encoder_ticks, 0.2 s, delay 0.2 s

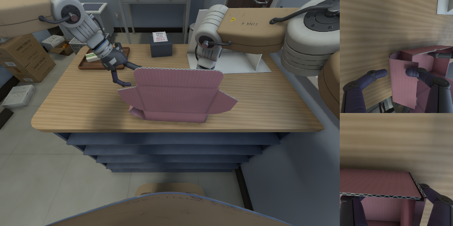R joints 103 -3 -121 54 -69 28 -118, 492 -116 860, 0 3 -100, -5 -100 -3, 47, tips 0 -31 130, 0 32 131. L joints 107 19 -114 62 -57 41 -129, 509 139 935, -2 -46 -89, -5 -89 46, 36, tips 0 27 130, 0 -26 131. Torso joints 452. Base. Head 0 54. Camera 98 1 1311, 58 0 -82, 0 -100 0
3219,2010,675,2657,1266,2363,707,47,0,-31,130,0,32,131,3267,2264,754,2759,1398,2512,583,36,0,27,130,0,-26,131,452,0,0,2048,2048,2668

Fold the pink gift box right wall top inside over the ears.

3214,2003,670,2651,1266,2362,708,32,0,-31,132,0,25,129,3260,2126,747,2704,1387,2475,655,36,0,27,130,0,-26,131,452,0,0,2048,2048,2668
